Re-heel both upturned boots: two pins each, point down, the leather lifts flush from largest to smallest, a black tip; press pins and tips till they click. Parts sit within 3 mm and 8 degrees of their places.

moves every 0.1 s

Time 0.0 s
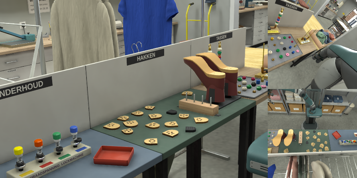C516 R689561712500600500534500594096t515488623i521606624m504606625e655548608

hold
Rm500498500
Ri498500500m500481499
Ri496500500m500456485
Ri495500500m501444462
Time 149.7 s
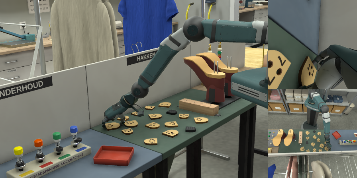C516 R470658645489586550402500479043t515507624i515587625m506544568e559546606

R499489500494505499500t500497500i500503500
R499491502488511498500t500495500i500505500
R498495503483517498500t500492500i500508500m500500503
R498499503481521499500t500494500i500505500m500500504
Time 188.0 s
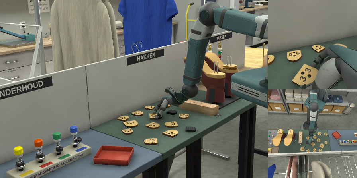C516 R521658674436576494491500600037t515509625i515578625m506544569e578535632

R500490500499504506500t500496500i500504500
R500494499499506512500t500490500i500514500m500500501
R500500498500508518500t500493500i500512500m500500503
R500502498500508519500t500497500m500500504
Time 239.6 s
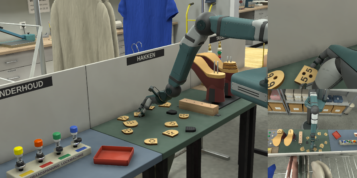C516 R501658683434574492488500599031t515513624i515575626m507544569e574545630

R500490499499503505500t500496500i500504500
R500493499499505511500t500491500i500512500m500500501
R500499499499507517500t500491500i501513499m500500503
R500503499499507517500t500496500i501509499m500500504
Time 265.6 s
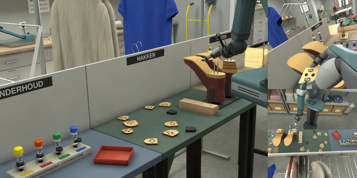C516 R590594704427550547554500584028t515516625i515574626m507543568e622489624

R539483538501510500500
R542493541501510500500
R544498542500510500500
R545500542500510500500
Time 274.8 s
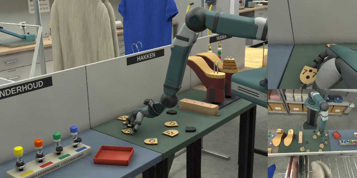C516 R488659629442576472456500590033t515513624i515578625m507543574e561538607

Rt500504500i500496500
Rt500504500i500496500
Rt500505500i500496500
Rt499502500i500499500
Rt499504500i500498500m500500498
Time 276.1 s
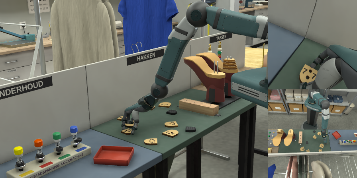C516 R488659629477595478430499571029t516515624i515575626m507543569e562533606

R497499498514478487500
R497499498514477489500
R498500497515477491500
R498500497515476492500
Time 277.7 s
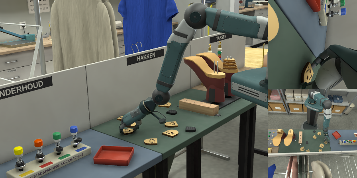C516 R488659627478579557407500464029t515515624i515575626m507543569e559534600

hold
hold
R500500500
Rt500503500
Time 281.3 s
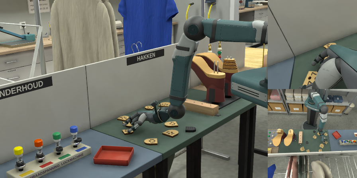C516 R487655628417550474469500595040t515509624i515585626m507543574e559546608

R501505501t500505500i501496500
R502509502
R502510501i500496500
R501508500500500500500t500504500i500496500
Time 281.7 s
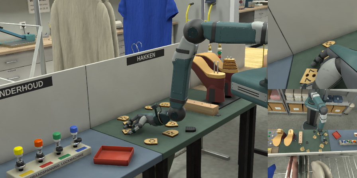C516 R488659629417550474470500595034t515513624i515581626m507543574e559549608

R500505500t500504500i500495500
Ri500495500
Rt499504500i500495500
Rt499504500i500494500
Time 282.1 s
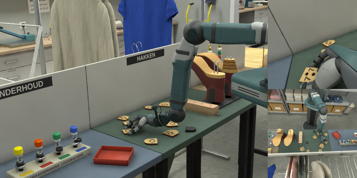C516 R488660629417550474470500595028t516517624i516576626m507543574e559550608

Rt499504500i500494500
Rt499504500i500494500
Rt499503500i500496499
Rt499504499i500495498m500500498
Rt499507499i500494499m500500497
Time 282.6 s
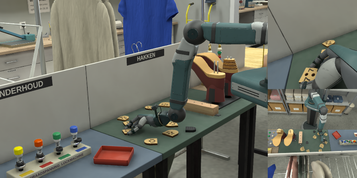C516 R488660629417550474470500595026t516517625i515573625m507543573e559550608

Rt499506499m500500497
Rm500500497
R500500500
Rm500500497
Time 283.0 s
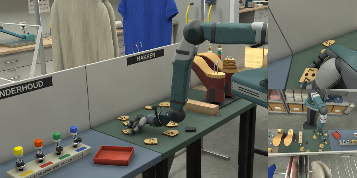C516 R488660629417550474470500595025t516518624i515572626m507543569e559550608

R500499500
R500497501m500501499
R501488501
R504478503500501500500
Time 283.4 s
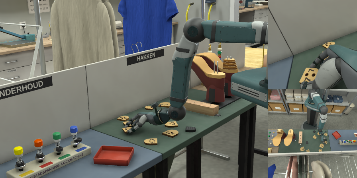C516 R488656629417550474470500595025t515518624i515573626m507544568e559548608

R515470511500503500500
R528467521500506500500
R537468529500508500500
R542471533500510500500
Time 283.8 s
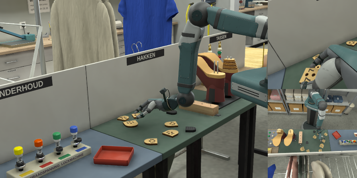C516 R501642639415550482479500598026t515518624i515573626m507544568e565534613

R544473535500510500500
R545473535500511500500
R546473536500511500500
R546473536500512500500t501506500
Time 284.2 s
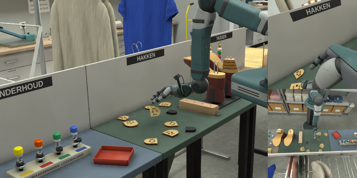C516 R521631654414550496495500600019t515522624i516568625m507544568e576521621

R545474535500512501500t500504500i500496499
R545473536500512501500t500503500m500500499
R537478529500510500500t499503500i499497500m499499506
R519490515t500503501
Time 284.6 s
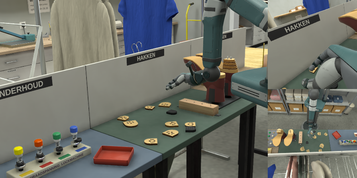C516 R537621667414550509510500599014t515526624i515565625m506543570e588510626

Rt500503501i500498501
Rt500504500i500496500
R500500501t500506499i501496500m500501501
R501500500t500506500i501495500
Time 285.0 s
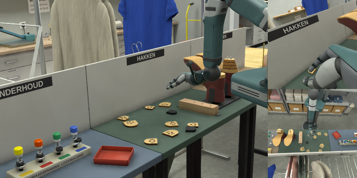C516 R537621668414550509510500599007t515531624i516562625m506543574e589510626

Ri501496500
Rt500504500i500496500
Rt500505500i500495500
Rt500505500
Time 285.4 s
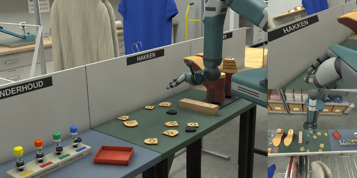C516 R537621668414550509510500599000t516536625i516557626m506544574e589510626

Rt499505500i500495500
Rt500505500i501495500
R500496500500500499500t500489500i499510500
R501487499500499497500t500476500i499524500
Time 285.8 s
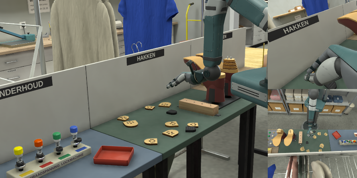C516 R537620668414551509510500599000t515535625i516557626m506544574e589509626

R502485497500497491500t500468500i499528500
R503493495499494483500i500525499
R504501494499491477500t500487499i500514499
R505506494500488475500
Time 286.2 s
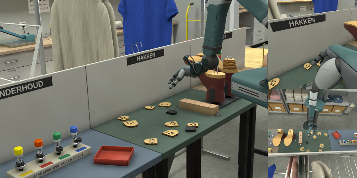C516 R540618665430572500499499600042t515508625i515586625m506544574e594499620

R505508493501486476500
R506509491503484477500
R506510491504482478500
R506511491505480479500
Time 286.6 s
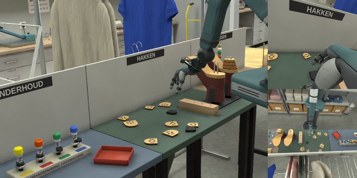C516 R543623661460591490474499597043t515507624i515587625m506544574e597495617

R506512490506479480500
R507512489507478482500
R507513488508477484500
R508514488510476485500
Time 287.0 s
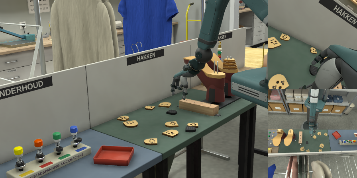C516 R548629656488599492443500582043t515507624i515587625m506544574e596495616

R508514487511476487500
R509514486512476488500
R510516485513476489500
R511517484514475490500
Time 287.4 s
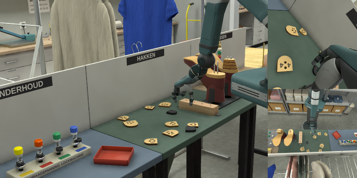C516 R552636651506599511417499556043t515507624i515587625m506544574e593498617

R511517483515475491500
R512517483516476492500
R512518484517477493500
R512518484519478495500
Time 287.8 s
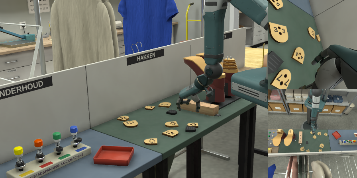C516 R557642646509594534404500527043t515507624i515587625m506544574e587504618

R512519484520479496500
R511522486519482498500
R508523490515487499500
R504521495508493500500
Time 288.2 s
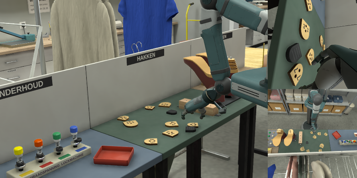C516 R561652641500580560400500500043t515507624i515587625m506544574e578519622

R502515498503498500500
R501507500
hold
hold
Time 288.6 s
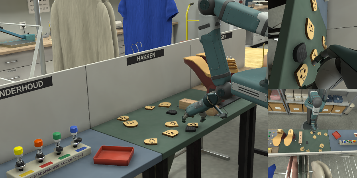C516 R562655641500579562400500499043t515507624i515587625m506544574e576525624

R499504499500500500500
R499509498
R500510499
R500508500
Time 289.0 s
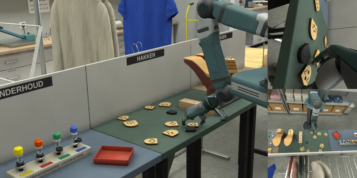C516 R561658640499579561400500499043t515507624i515587625m506544574e575528624

R500505500500500500500
hold
hold
Rt501507500i500494500
hold
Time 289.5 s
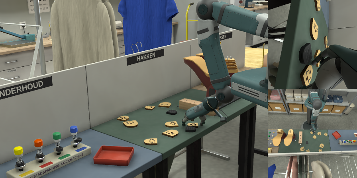C516 R561659640499579562400500499040t514509624i515585625m506544574e574529625

hold
Rt501504500i500495500
Rt501504500i500495500
Ri500495500
Rt501504500i500495500
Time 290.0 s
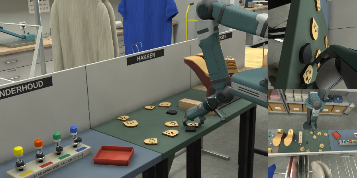C516 R561659640499579562400500499031t514514624i514578625m506544574e574529625

Rt501504500i500495500
Rt501504500i501495500
Rt501504500i501495500
Rt501503500i501496500m500500499
Rm500500497
R500500500498501500500t501504500i501495500
R501499501495504500500m500500497
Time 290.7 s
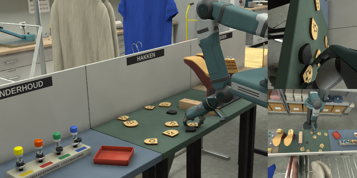C516 R561659640500580560400500500029t514516624i515576626m506544571e574529624

R502498503490508500500m500500497
R503498505485514501500
R503498506482518502500
R503498506481521504500
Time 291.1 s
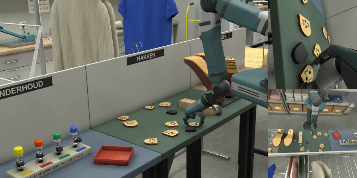C516 R563659641509592539403500522028t514516624i515576626m506544569e578522625

R503498506482523505500
R503499506483524506500
R503499506484524508500
R504500505485525509500
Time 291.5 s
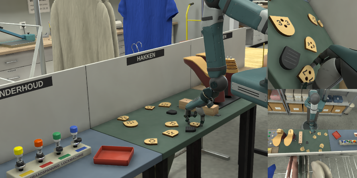C516 R564658643507599512417499556028t514516624i515576626m506544569e583518627

R504500505486525510500
R504500504488525511500
R504500504489525512500
R505500503490524514500
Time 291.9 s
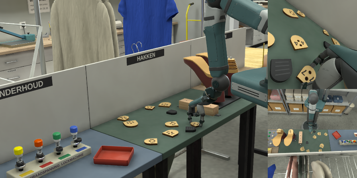C516 R565658644490599494443500582028t514516624i515576626m506544569e585518629

R505501502491524515500
R505501501492523516500
R505501500493523518500
R505502500495522519500
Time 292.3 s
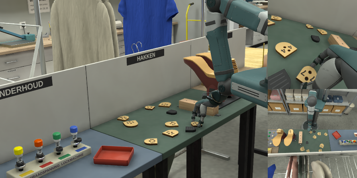C516 R566658644463592491475500597028t514516624i515576626m506544569e586523633

R504502500496519519500
R503502499497516518500
R502502499499511515500
R502502499500507510500
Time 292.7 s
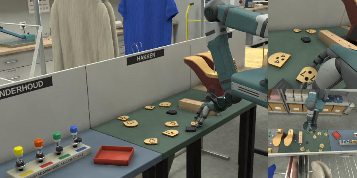C516 R566658644441580498496500600028t514516624i515576626m506544569e584533636

R501501500500504505500
hold
hold
R500500500i500496499
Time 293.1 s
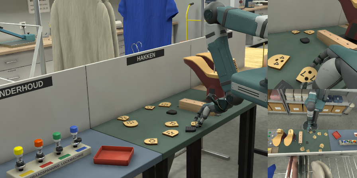C516 R566659644438579499498500600028t515516624i515576626m506544569e584535637

R500498500t500501500i500499500
R500493500500498498500t500499500i500501500
R499488500501496495500t500497500i500503500
R498490500501491489500t500495500i500505500
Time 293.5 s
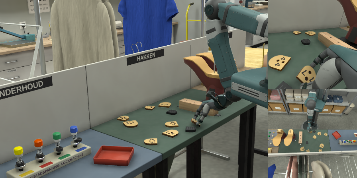C516 R566655644443582497494499600031t514514625i515578626m506544569e585531636

R497495500502486483500t500492500i500509500m500500502
R497498500503482480500t500495500i500507500m500500504
R496499500505480480500t501497500i500504500m500500504
R496499500506479482500t501500500m500500503
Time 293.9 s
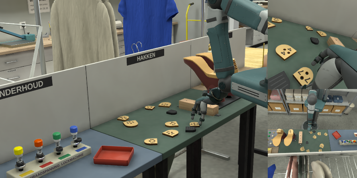C516 R566655643471595490467499594041t515509625i515585626m506544573e587520632

R496499499507478483500m500500502
R497499499508477484500i500499500
R497499498509476485500
R497500497511476487500
